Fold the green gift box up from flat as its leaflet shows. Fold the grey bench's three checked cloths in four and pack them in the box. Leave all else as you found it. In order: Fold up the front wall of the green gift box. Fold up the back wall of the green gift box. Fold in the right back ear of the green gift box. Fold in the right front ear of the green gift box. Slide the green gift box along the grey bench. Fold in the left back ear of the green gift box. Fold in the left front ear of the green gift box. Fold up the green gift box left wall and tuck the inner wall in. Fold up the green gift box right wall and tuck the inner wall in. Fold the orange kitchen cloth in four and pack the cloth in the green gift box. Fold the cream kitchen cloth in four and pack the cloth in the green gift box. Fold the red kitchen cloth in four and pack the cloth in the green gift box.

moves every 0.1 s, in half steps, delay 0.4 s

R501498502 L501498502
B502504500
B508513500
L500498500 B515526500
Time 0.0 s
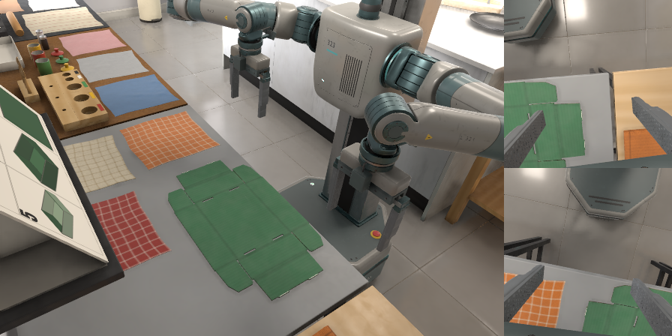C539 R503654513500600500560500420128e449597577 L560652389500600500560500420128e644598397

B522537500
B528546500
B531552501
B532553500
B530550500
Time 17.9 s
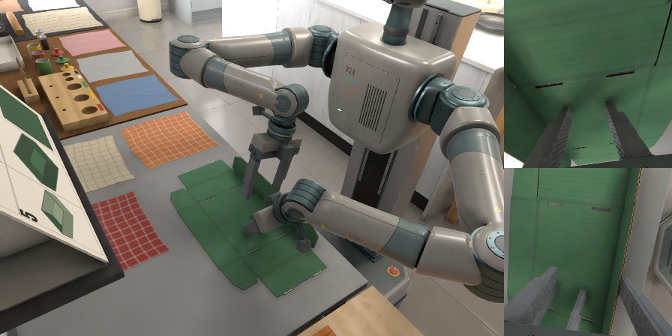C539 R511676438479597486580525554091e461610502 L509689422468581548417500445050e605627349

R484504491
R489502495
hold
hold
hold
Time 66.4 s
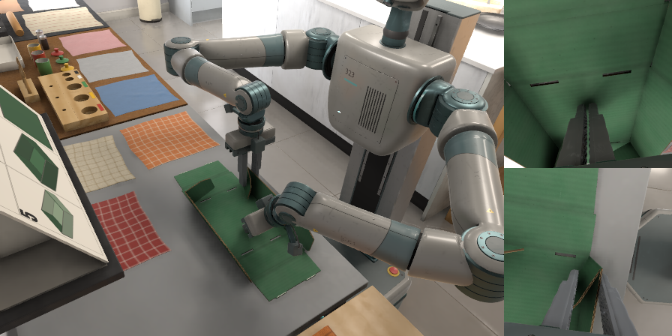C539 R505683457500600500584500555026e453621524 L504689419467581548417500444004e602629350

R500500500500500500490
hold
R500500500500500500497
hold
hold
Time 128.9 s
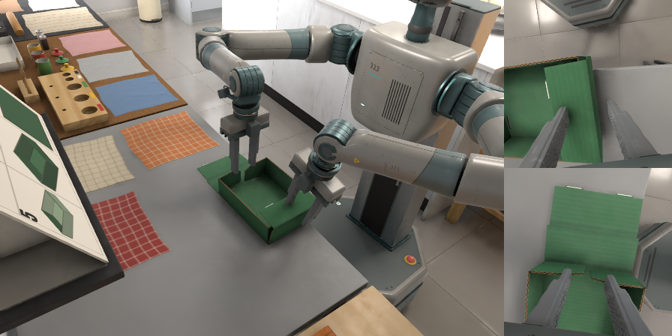C539 R500676464500600499580501559049e474619545 L535675420485597520558525423058e620602367

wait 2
R501506502 L497502503500500500494
R501508502 L492502506
L492506508
L494508509
L496512507
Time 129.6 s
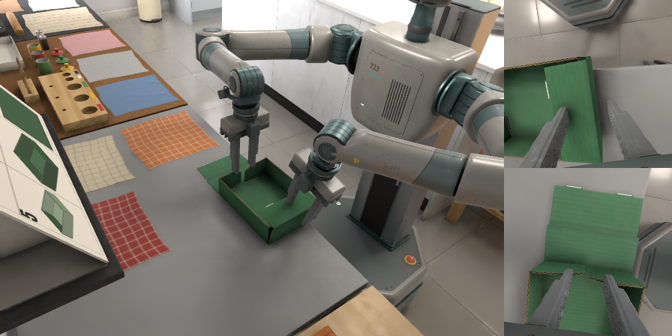C539 R501676464500600499580501559046e474619545 L535674420485597520558525423058e620602367

L497512503
L499514502
L499512502
L502512501
L502512501
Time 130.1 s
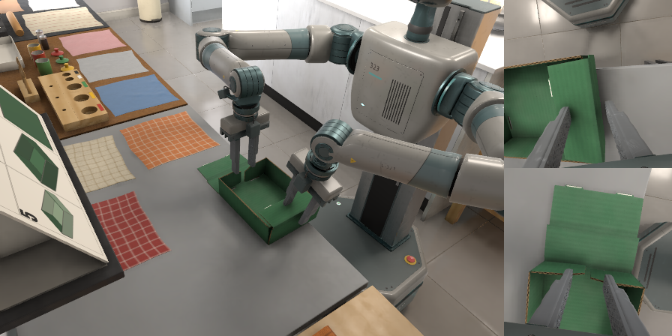C539 R500676464499600499580501559045e474619545 L533676421485597520558525423052e618602367

L502512499
L502512499
hold
L502506499
hold
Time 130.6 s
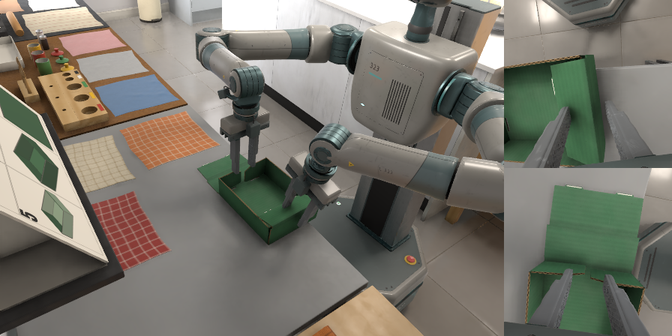C539 R500676464499600499580501559045e474619545 L533678421485597520558526423052e618604367

hold
hold
L497500503493500496490
L495498505489500493484
L494500507486500490500
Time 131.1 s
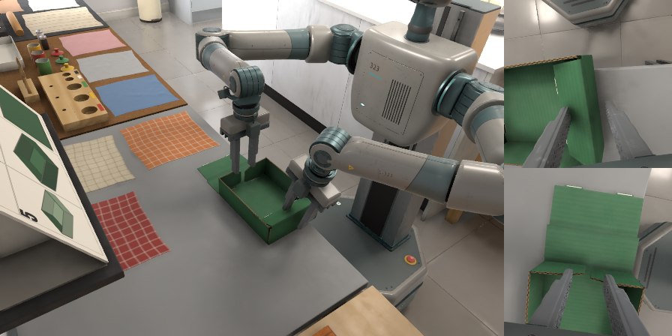C539 R500676464499600499580501559045e474619545 L533680421485597521558526423052e618605367

L497504503484500489495
L499506502484500489500e454476523
L499506502484500489495
L502508501485500488500
L502508501487500488496
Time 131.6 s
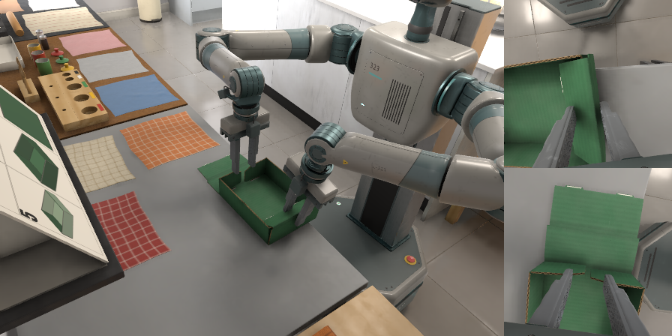C539 R501676464499600499580501559045e474619545 L533680422487598516559521422036e614603369

L502508499488500491500
L502508499489500493495
L502510499491500494500
L502510501493500496500
hold
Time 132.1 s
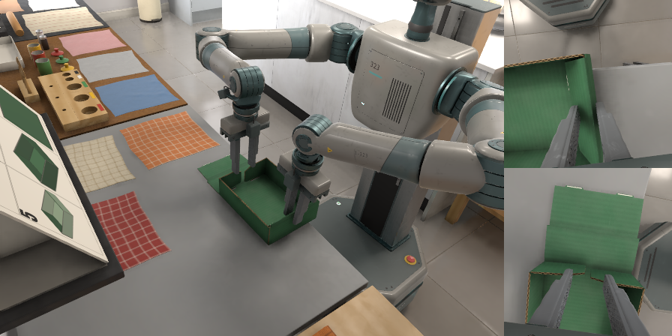C539 R501676464499600499580501559045e474619545 L533681422496600506560507420024e606598373

hold
hold
L502508501501500498494
L502506499
L502506499501500498494
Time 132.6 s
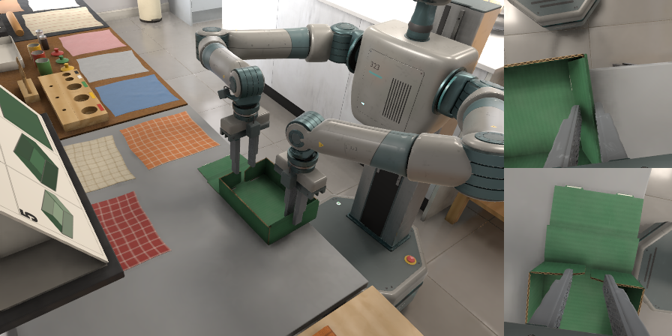C539 R501676464499600499580501559045e474619545 L533682421500600499560500420020e602597376

hold
L505506497
L505506497500500500504
L505506495
hold
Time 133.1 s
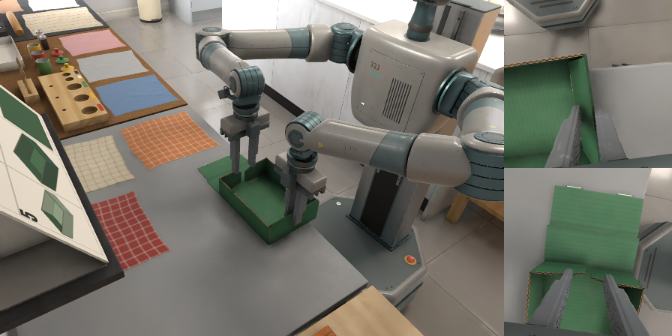C539 R501676464499600499580501559045e474619545 L533682421500600499560499420019e602597376

hold
hold
L505504497498500499504
hold
hold
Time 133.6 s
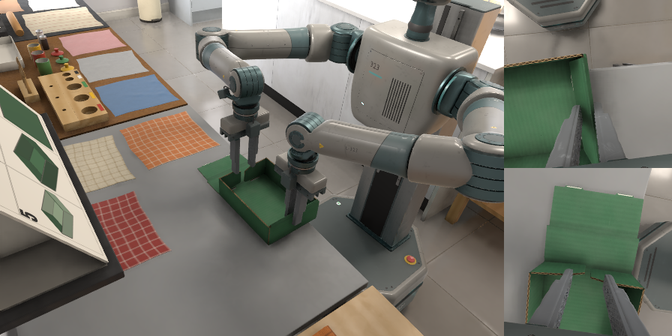C539 R500676464499600499580501559045e474619545 L533682421500600500560500420018e603597375

hold
hold
hold
L505504497499500498504
hold
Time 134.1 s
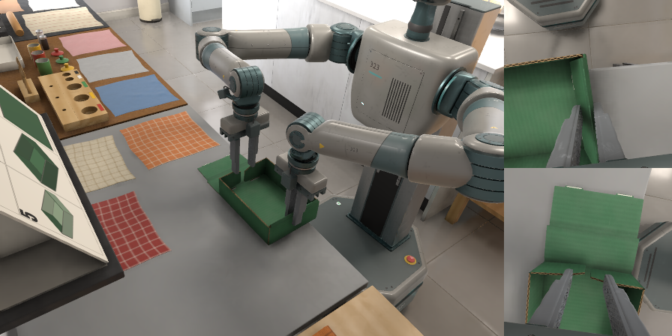C539 R500676464499600499580501559045e474619545 L533682421500600500559500420017e603597375

hold
hold
hold
hold
hold
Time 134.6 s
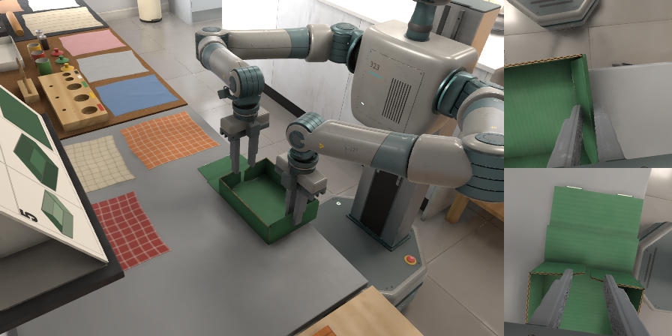C539 R500676464499600499580501559045e474619545 L533682421500600499560500420016e603597375

L505502497500500500504
hold
hold
hold
hold
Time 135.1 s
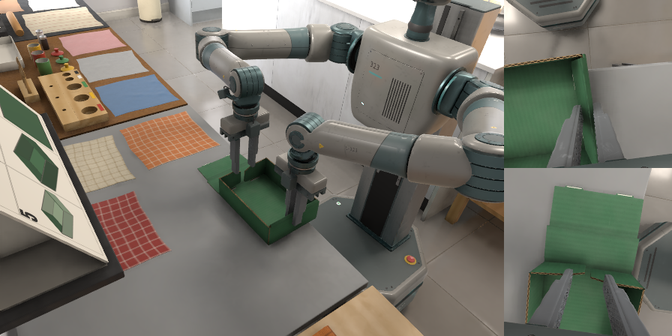C539 R500676464499600499580501559045e474619545 L533682421500600499560500420016e602597375

hold
L504502499499500498504
hold
hold
hold
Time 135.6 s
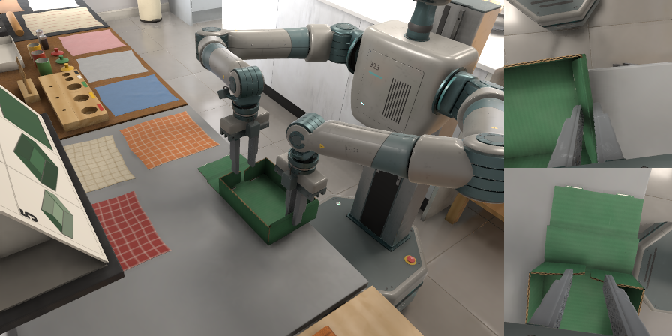C539 R500676464499600499580501559045e474619545 L533682421500600500559500420015e603597375

hold
L502502501497500503506
L500502500494500509500
L498502499487500517500
L498502499481500524500
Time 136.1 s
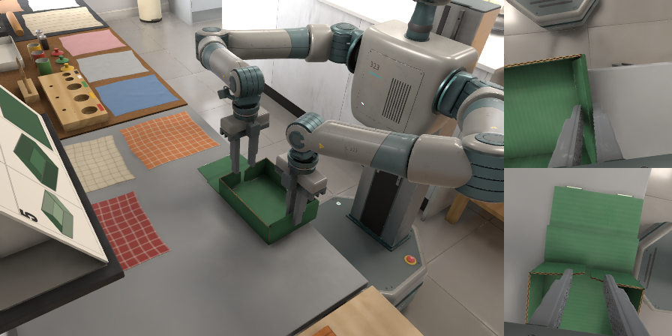C539 R500676464499600499580501559045e474619545 L533682421500600499559499420015e603597375

L498502499478500527500
L498502499476500529500
L498502499478500529500e501488504
L500504500478500527500
L500504500481498524500
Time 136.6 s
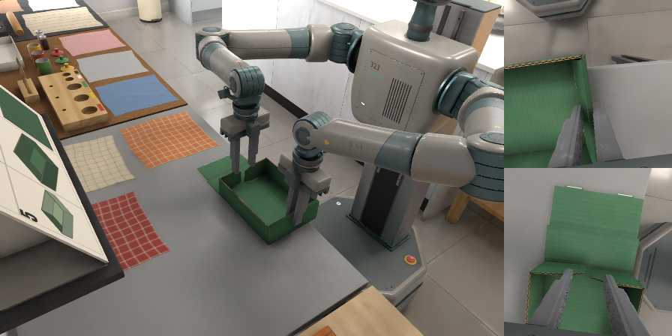C539 R501676464499600499580501559045e474619545 L533682421492599494560500420015e604596375

L500504500484498521500
L500504500488498513500
L500504500492500508500
hold
hold
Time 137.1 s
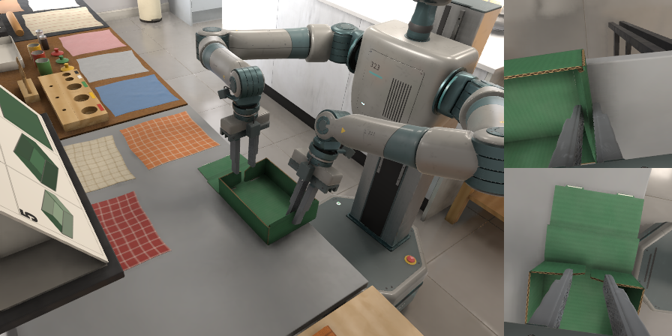C539 R501676464499600499580501559046e474619545 L533682420472593479560500420014e606593375

L499506502498500501500
hold
hold
hold
R501492502
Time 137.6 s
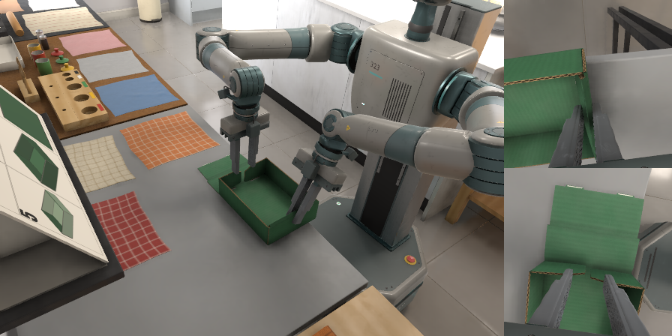C539 R501676464499600499580501559046e474619545 L533682420466590474560499420014e605594375

R502476501501500498493
R499462489504500495500
R495454474506500491484 L499504502500500500506
R492458446510500486500
R490464423512500485493
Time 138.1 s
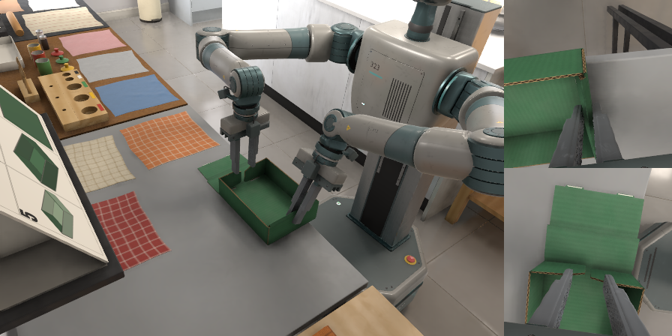C539 R500676464499600499580501559046e474619545 L533682420465590473560499420013e605594375

R499476413510500486500e530482398 L500504500
R511486416509500490495e534466406
R524494421506500493500e535468416
R532498422504500495494
R541498420
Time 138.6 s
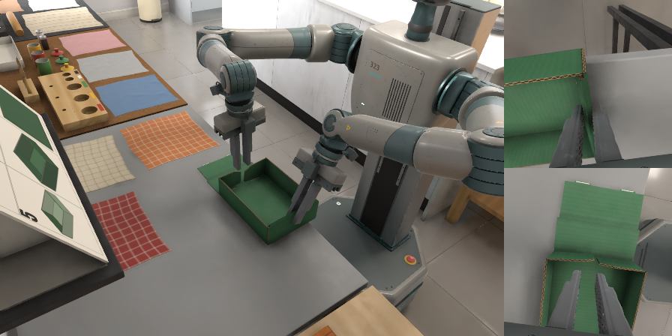C539 R499668457507600505580492559022e477615536 L533682420465590473560499420013e605594375

R545498419501500496497
R549500420501500496500
R551500421503500497495
R552500423503500497500
R553502427e559496421
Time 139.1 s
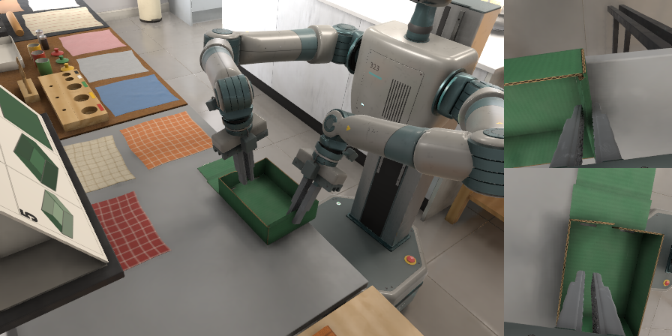C539 R504667439513599510579483559011e484610516 L533682420465590473560500420013e605594375

R551508435
R546514444
R539516455498500499500 L499504502498500499506
R530516467
R518510480
